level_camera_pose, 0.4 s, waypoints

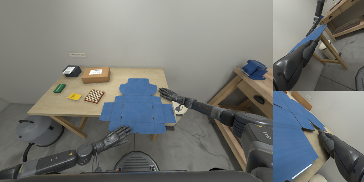R 262 669 499, -26 90 34, -56 -43 71, 28, tips 55 104 74, 26 141 100, 4 153 102, -18 145 97, -40 121 88. L -105 677 159, 33 91 24, -74 41 -54, 30, tips 56 -104 74, 27 -144 96, 4 -153 102, -18 -145 97, -40 -121 87. Base. Head -1 48. Camera 1481, 0 74 67, 100 0 0
R565667375474590534444457571028t500500500i500500500m500500500r500500500l500500500 L474669290533591524426541446030t500500500i500500500m500500500r500500500l500500500 B500500500 E500500

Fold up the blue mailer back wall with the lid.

R565667375474591534445458572027i500503496r500500501l500502497 L474673290533591524426541446030l500499498 B500501500
